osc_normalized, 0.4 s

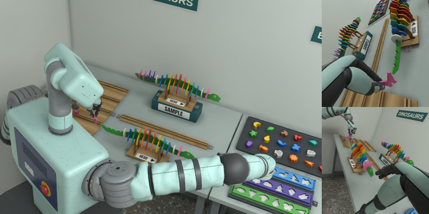R 499 -235 172, -32 32 -89, 41 89 17, 81, tips 13 -10 103, 18 89 104, 3 90 105. L 356 332 129, 0 2 -100, -95 30 1, 0, tips 13 -32 105, 14 -44 106, 6 -36 56. Base. Camera -416 -812 1354, 54 53 -65, 74 -67 7

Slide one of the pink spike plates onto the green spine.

[0.000, 0.000, 0.000, 0.000, 0.000, 0.000, -1.00, 0.000, 0.000, 0.000, 0.000, 0.000, 0.000, 0.000, 0.000, 0.000, 0.101, -0.152, 0.042, 0.011, 0.005, -0.474, 1.00, 0.000, 0.000, 0.000, 0.000, 0.000, 0.000, 0.000, 0.000, 0.000, 0.000, 0.000, 0.000]
